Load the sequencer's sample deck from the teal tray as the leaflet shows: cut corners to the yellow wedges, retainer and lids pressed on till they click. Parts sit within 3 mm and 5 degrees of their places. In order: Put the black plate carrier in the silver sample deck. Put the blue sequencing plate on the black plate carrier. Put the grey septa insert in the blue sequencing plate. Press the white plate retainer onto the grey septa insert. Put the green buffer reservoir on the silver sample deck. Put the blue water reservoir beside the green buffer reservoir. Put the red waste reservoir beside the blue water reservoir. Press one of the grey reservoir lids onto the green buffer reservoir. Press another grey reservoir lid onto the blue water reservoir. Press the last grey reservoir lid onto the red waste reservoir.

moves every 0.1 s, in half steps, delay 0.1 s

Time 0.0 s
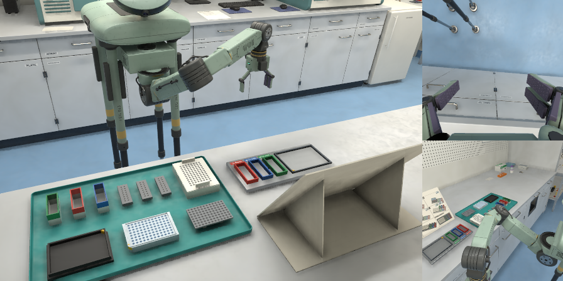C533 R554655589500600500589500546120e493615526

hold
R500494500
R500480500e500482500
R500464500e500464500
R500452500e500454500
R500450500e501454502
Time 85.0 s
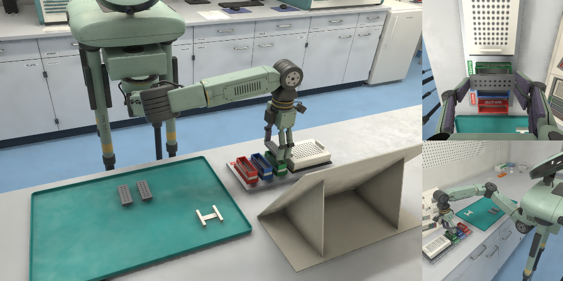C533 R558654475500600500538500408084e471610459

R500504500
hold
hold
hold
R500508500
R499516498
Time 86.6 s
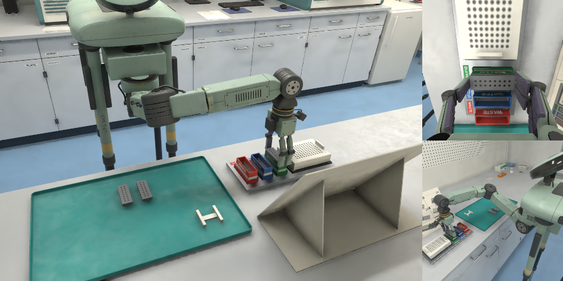C533 R559660475500600500538500408084e471612458

hold
R502524499
hold
hold
R499514498
R499504498501500502514
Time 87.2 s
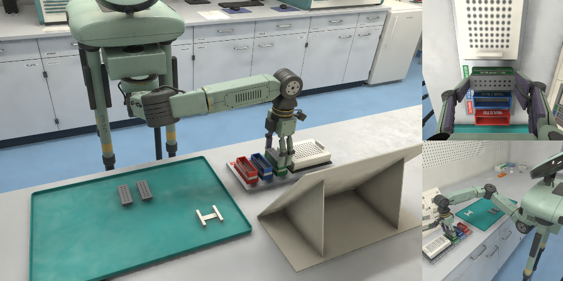C533 R559660475500600500538500408084e471613458

R500502500
R500502500500500500500
R500498500
hold
hold
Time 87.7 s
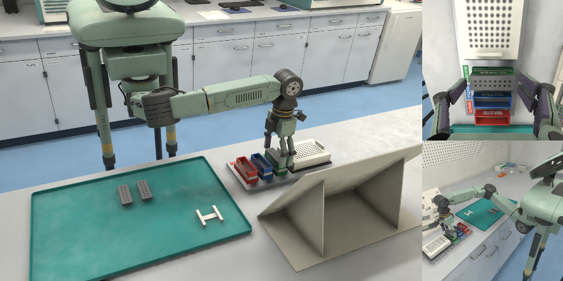C533 R559661475500600500538500408098e471613458

R500498500
R500488500
R497478499
R480470494
R455470485
R426480476
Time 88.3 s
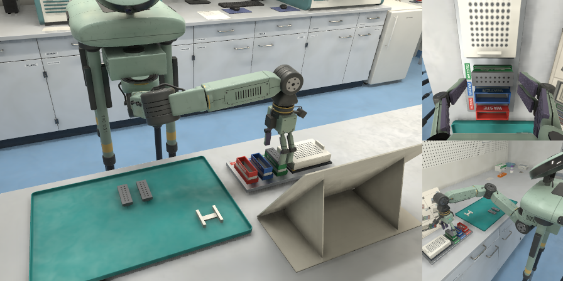C533 R557657474500600500538500408098e470611458

R401492470
R386498465
R380500462
R381500464
R382500463
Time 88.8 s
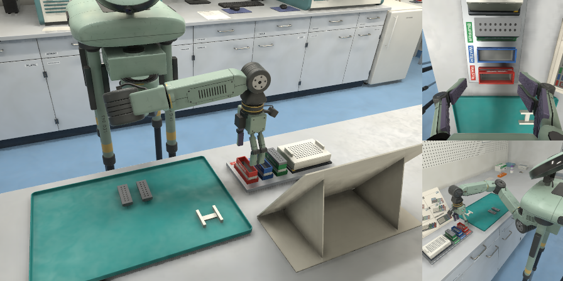C533 R532654466501600500538499408098e444610454

R382500463
R380502462
R377502461
R378500463
R377502461e389510548
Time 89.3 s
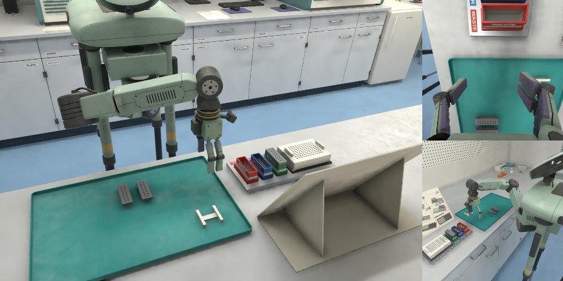C533 R501654457501600500538499408098e413615457

R382504463e397502557
R382510463e401502564
R389516466e413500568
R403526469e428510559
R424534477e446508550
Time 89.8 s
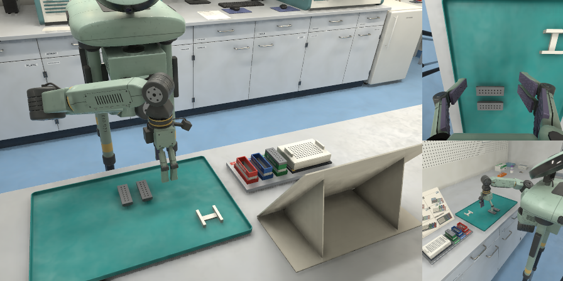C533 R469656447501600500538500408098e385618473

R450538484e463496539
R473536491e480494524
R491524496
R497512499
hold
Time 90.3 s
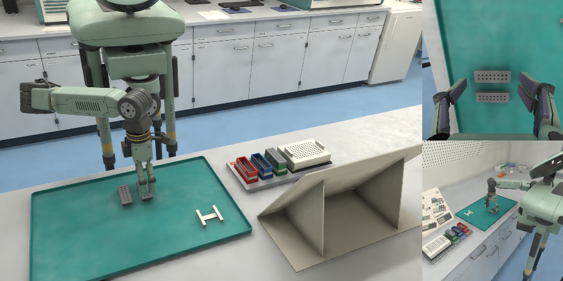C533 R457664444500600500539500408098e376619481

R500500500
hold
hold
R500510500
R500518500
R500526500
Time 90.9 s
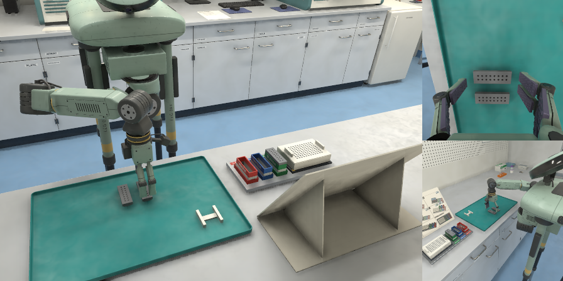C533 R457666444500600500539500408098e376619481

R498530501
R498524501
R500516500
R500508500
hold
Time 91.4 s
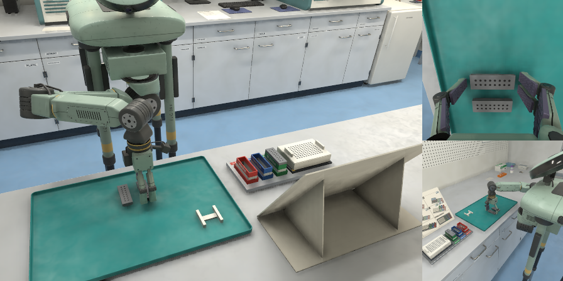C533 R457672444500600500538500408098e375622481

R500500500
R500498500500500500473
hold
R500500500
hold
hold
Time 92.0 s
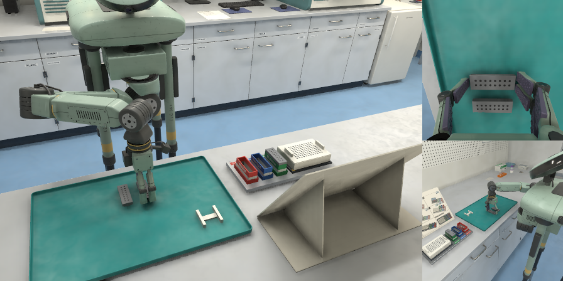C533 R457672444500600500539500408087e375622481

hold
hold
hold
hold
hold
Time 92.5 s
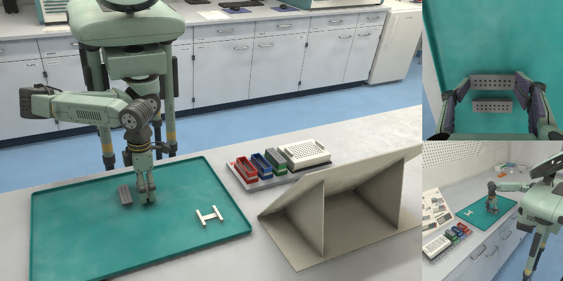C533 R457672444500600500539500408084e375622481

R500490500
R503474501
R511450503
R526434507
R556430517
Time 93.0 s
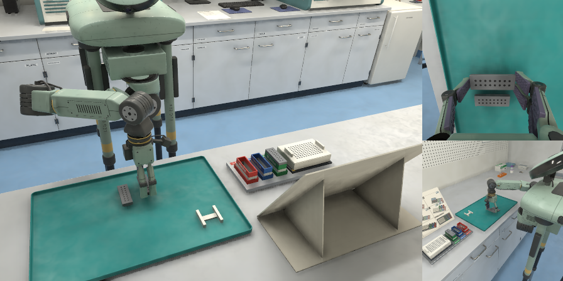C533 R458664444500600500538500408084e376620481

R587440526
R607458532
R616476534e589474442
R618490535e595496436
R621498535e602492444
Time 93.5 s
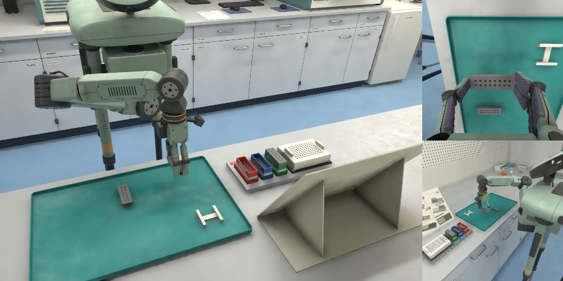C533 R483652451499600500538501408084e394608470

R622500537e610504446
R623500539e616508451
R622502537e617500465
R621502535e618492478
R621500535e623514478
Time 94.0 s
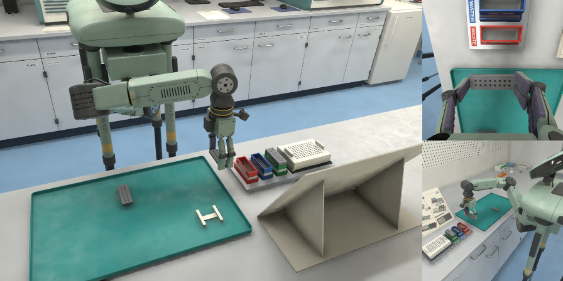C533 R515652461499600501538501408084e424608457

R618500535e623518485
R603502530
R587504526
R563508517
R544512510
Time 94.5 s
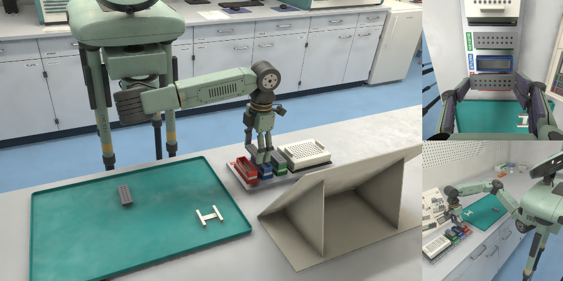C533 R543653469499600500538501408084e454609455

R522512505
R507508500
hold
hold
R500500500
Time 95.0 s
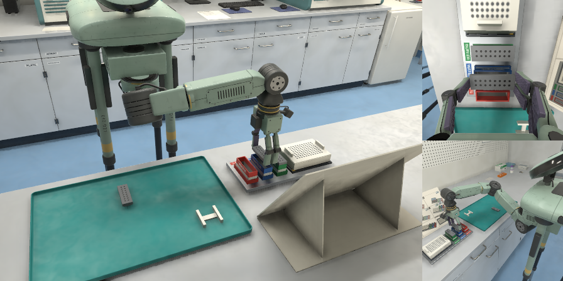C533 R547655470500600500538500408084e459610455

hold
R500502500
R500508500
R500516500
R500518500
R500518500
R500516500
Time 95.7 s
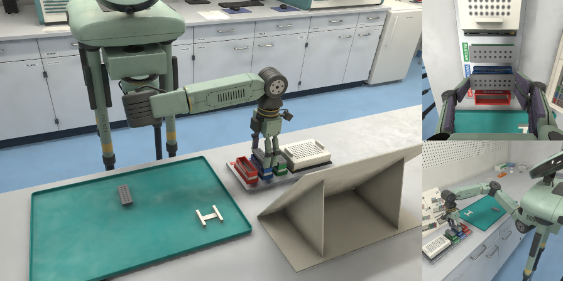C533 R547658470500600500539500408084e459611455

R500512500
R500506500
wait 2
R500510500
R500516500
R500520500
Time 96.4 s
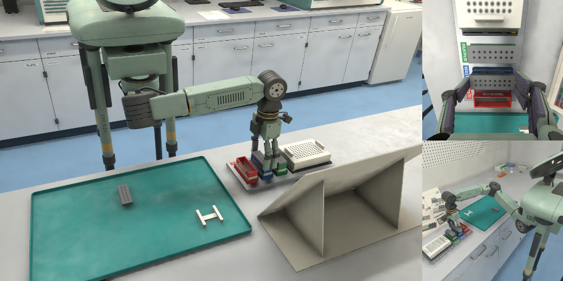C533 R547660470500600500538500408084e459612454

R500524500
R500524500
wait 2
R500514500
R500504500501500502514
R500502500
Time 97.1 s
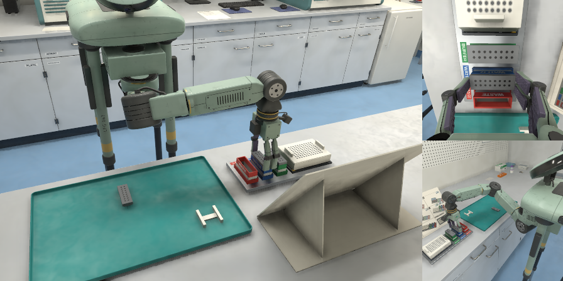C533 R547660470500600500538500408084e459612454

hold
hold
hold
hold
R500498500
R500488500
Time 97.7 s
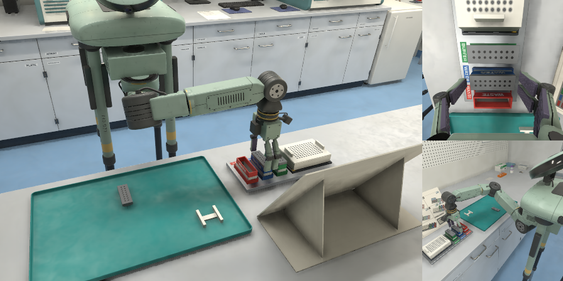C533 R547661470500600500538500408098e459612454

R497478499
R480470494
R455470485
R423478475
R400492468
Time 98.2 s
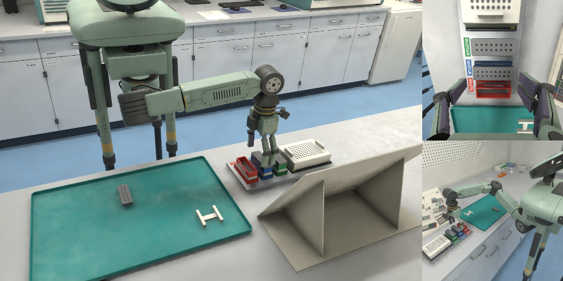C533 R542655468500600500538500408098e455610454

R388500464500500500500
R380500462
R377500461
R377500461
R380502462
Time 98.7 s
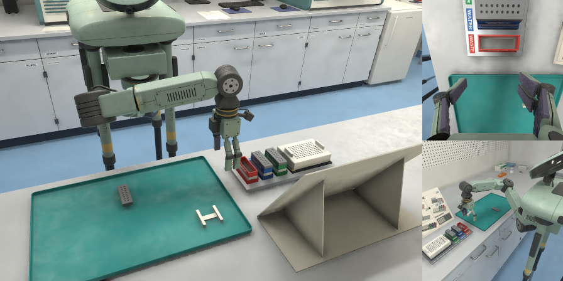C533 R513654459501600500538499408098e425612454

R378502463
R377500461e391508549
R380500462e396500560
R382502463e404500565
R380504462e409496573
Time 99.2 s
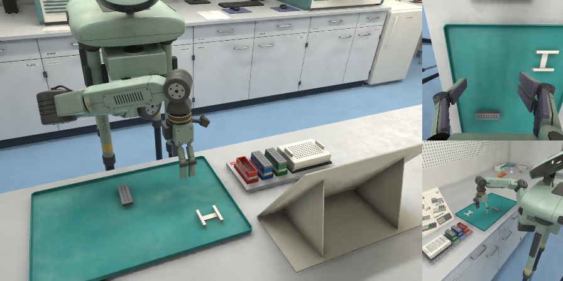C533 R481654450501600500538499408098e395617465

R379508460e417506571
R385516463e429496575
R400528468e441502565
R421534476
R450538484
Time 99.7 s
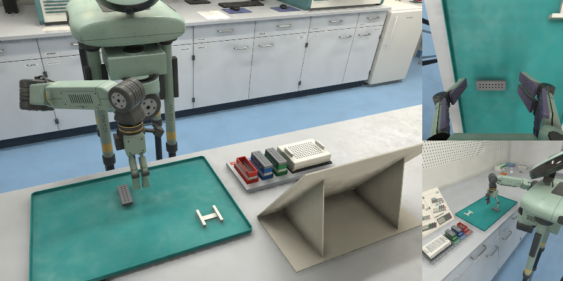C533 R451657441501600500538500408098e375617484

R473536491
R489526497
R497514499
hold
R500500500
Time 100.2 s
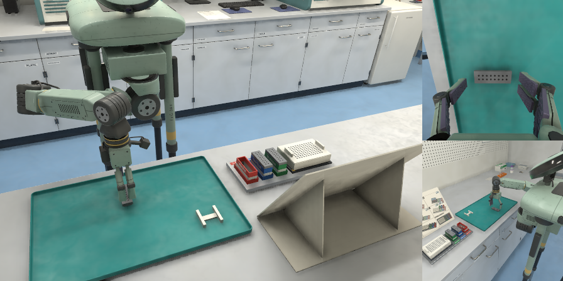C533 R444665438500600500538500408098e370623487

hold
hold
R500508500
R500518500
R500526500
R500530500
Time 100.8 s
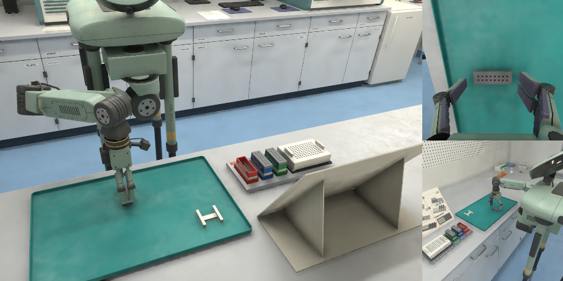C533 R444666438500600500538500408098e370623487

R500524500
R500516500
hold
hold
R500500500500500500473
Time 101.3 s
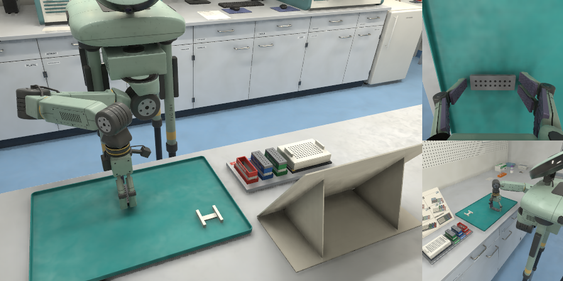C533 R444672438500600500538500408098e369626487

hold
hold
hold
hold
hold
